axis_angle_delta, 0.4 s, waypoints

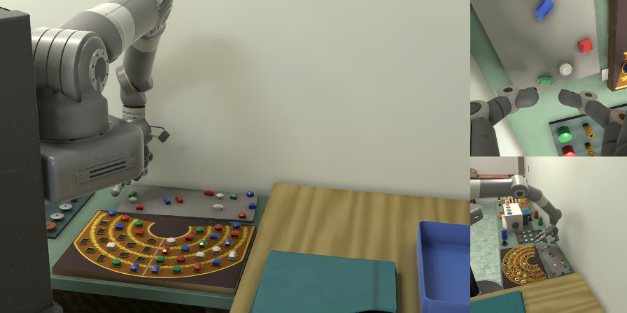R 518 469 53, -10 -4 -99, -93 -36 11, 25, tips 0 -25 158, 30 123 159, 0 23 161, -30 124 157. Base. Camera -590 -1088 892, 64 67 -37, 73 -68 2

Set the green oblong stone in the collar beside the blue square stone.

position: 0.0 -0.2 -3.4; gripper: 2.6; thumb: 0.0 0.0 0.0; index: 0.0 0.2 -0.2; middle: 0.0 0.0 0.0; ring: 0.0 0.0 0.0
base: 0.0 0.0 0.0
